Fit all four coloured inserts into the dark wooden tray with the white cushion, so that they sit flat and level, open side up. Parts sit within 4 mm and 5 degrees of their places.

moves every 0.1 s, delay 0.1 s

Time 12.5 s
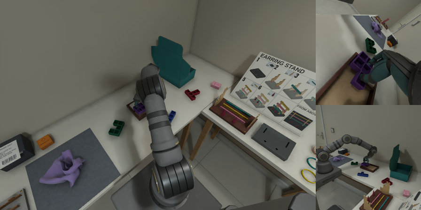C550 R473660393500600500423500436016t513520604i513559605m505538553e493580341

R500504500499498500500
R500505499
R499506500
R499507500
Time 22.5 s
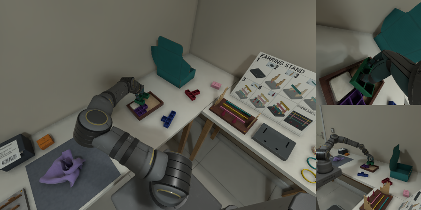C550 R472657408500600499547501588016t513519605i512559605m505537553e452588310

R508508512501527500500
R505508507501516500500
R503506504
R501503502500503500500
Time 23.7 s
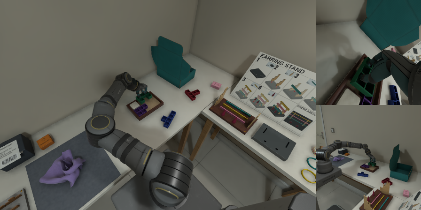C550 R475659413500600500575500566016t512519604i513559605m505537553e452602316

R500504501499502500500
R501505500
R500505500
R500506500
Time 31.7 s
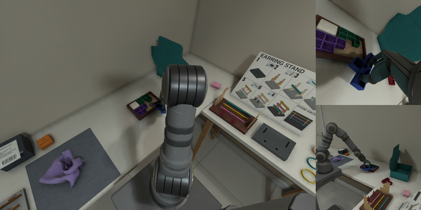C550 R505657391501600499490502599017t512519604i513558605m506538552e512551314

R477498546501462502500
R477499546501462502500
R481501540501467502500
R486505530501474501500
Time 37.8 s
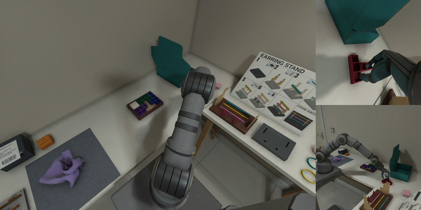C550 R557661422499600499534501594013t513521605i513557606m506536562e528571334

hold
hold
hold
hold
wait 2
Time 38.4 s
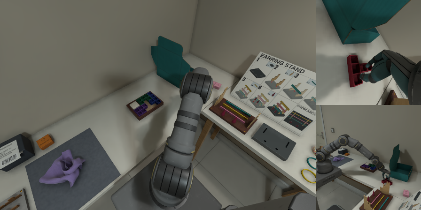C550 R557663424500600500535500594013t513521605i513557606m506536562e527573336

R499500500
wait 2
R499502499
R498504499
R498508499
R499511499
R500513500
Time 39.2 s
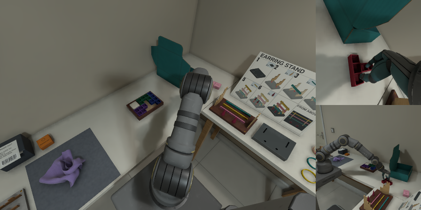C550 R557664423500600500535500594013t513521605i513557606m506536562e527574337

R500513500t500503500i500496500
R500511500t500505500i500494500
R499508500
R499505500t500505500i501494500
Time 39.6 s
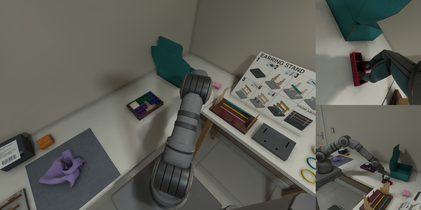C550 R557668423500600500535500594010t513523605i513555606m506536562e528576338

Rt500505500i501494500
Rt500505500i501494500
Rt500501500i500497500
Rt500505498i501494497
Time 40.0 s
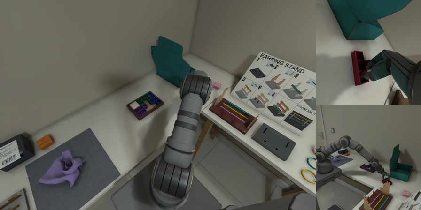C550 R557669423500600500535500594003t513527605i513549606m506536562e528576338

Rt501510496i502489495m500500497
R500500500t501514495i502486494
R500499500i502488495
R500497500m500500497
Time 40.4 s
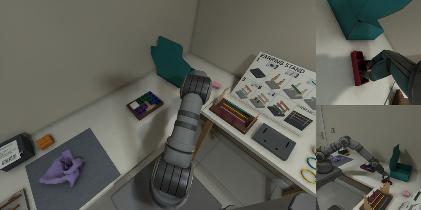C550 R557669423500600500535500594001t513528604i514547605m506537560e528576338

R500493500
R499483500m500500497
R499474499
R496469495500497499500m500500497
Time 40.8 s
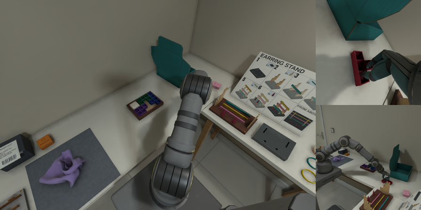C550 R557667423500600500535500594001t513529604i514547605m506537557e528575338

R493469488500493499500
R484478475500484500500
R476487462500475500500m500501498
R465494453500466500500
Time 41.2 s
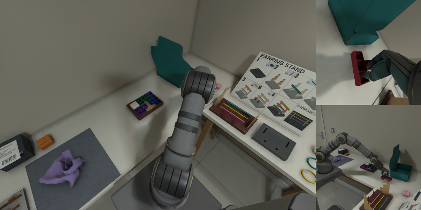C550 R555658420500600500529500596001t513529604i514547605m506537555e528568332

R457497450500460500500
R450497454500456500500
R447497459500455500500
R444497467500454500500
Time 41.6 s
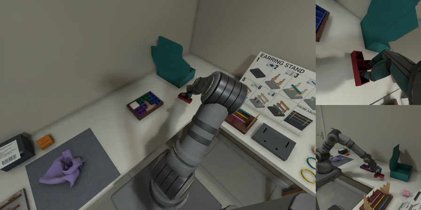C550 R543657405501600500490500599001t513529604i514547605m506538553e541562318

R442498474500454501500
R439499482500454501500
R437499490500455501500
R434500498500455501500
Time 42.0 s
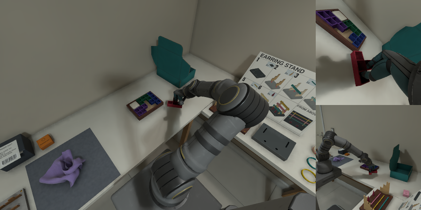C550 R525657396501600500443501582001t513529604i514547605m506538553e549565312

R433500505500455501500
R433501512499457501500
R435502517499460500500
R445505518500467500500
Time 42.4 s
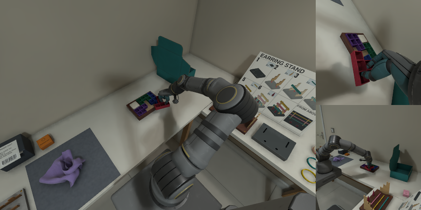C550 R504657396500600500411500545001t513529604i514547605m506538553e550573321

R458508516500476500500t503513496
R475508510500485501500
R487506506
hold
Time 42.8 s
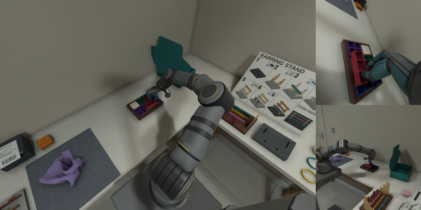C550 R489659401500600500401500516001t514529604i514547605m506538553e543582333

hold
hold
hold
R500500500500499499500
R501502500500497499500
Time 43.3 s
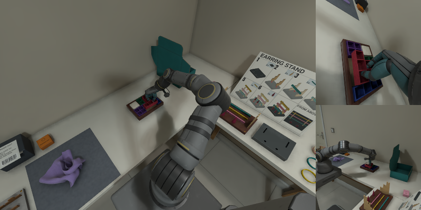C550 R488660402500600500401500513001t514529604i514547605m506538553e543583335

R501503500500496499500
R501504501500496500500
R500505501500497500500
R500506501
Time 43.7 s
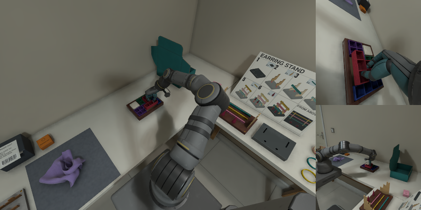C550 R488661402500600500400500509001t514529604i514547605m506538553e542584335

R500507500
R500507500
R500507500
R500507500
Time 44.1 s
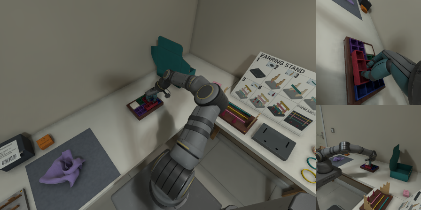C550 R488663402500600500400500508001t514529604i514547605m506538553e542586336

R500508500t501513496
R499508500
R499508500e502507502
R499507500
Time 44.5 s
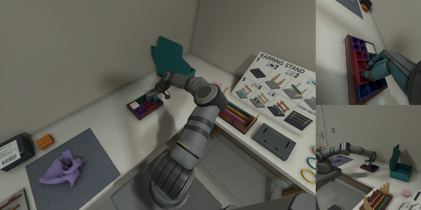C550 R489665402500600500400500508001t514529604i514547605m506538553e542587337

R500506500
hold
hold
hold
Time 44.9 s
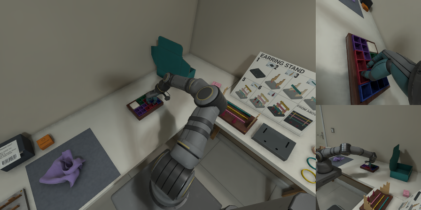C550 R488667402500600500400500508001t514529604i514547605m506538553e543589337

hold
Rt500506498i501494498
R499501500t501500500i500499500
Rt500499500i500501500
Rt500498500i500501500
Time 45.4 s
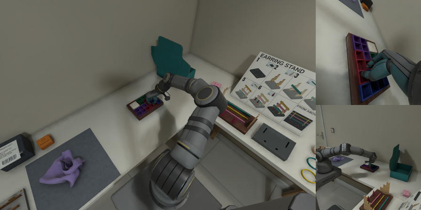C550 R488667402500600500400500508003t514528605i514548605m506538553e543589337

Rt500498500i500502500
Rt500498500i499503500
R500500500t500493500i499509500m500500502
Rm500498504
Rt500496500i500506500m500499506
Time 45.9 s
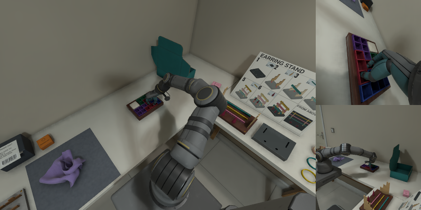C550 R488668402500600500400500508007t513525605i513552605m506538553e543589337

Ri500502500m500500503
R500499500m499500505
hold
Rm500500502
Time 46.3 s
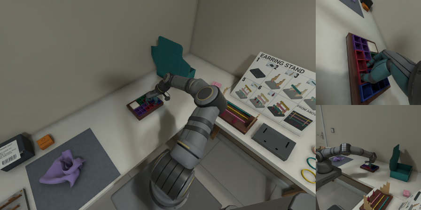C550 R489668402500600500400500508014t513521605i513558605m505536560e543589337

Rm500500502
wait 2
R500498500
R500494500
R500485500
R500475500t500497500i500503500
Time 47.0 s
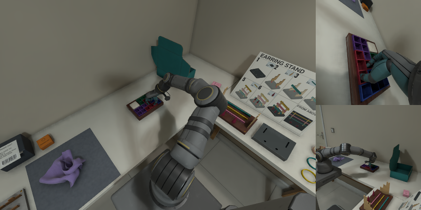C550 R489667402500600500400500508014t513521605i513558605m505536562e543589337

R500461499t500492500i500508500
R501450495t500486500i500514500
R502443487t500483500i500517500
R505442478t500481500i500518500
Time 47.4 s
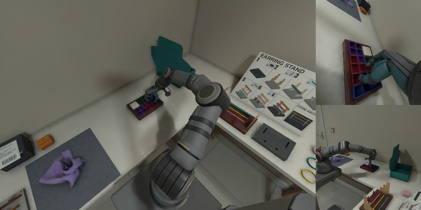C550 R489657401500600500400500508024t513514605i513565605m505536562e543583334

R506448472t500481499i500517499
R506457471t500486498i500513498
R505471477
R503483484
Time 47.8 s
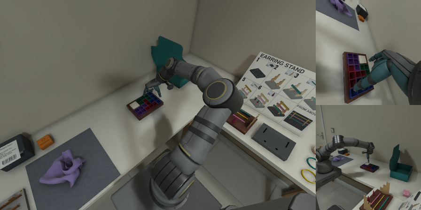C550 R491639394500600501400500508056t513492604i513587605m505536562e545572325

R502492492
hold
R500499499
hold
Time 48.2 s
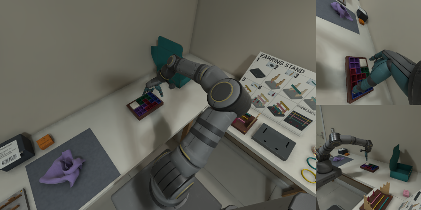C550 R492635390500600500400500508060t513490603i513589604m505536562e545568321

hold
hold
hold
hold
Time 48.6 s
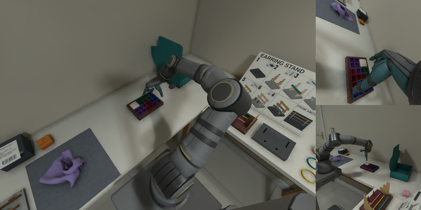C550 R491635390500600500400500508060t513490603i513589604m505536562e545568320

hold
hold
hold
hold
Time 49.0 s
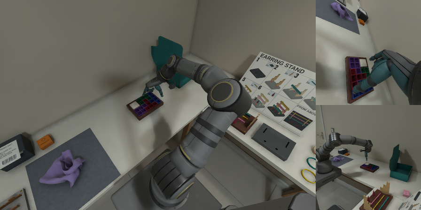C550 R491635390500600500400500508060t513490603i513589604m505536562e545568321

done
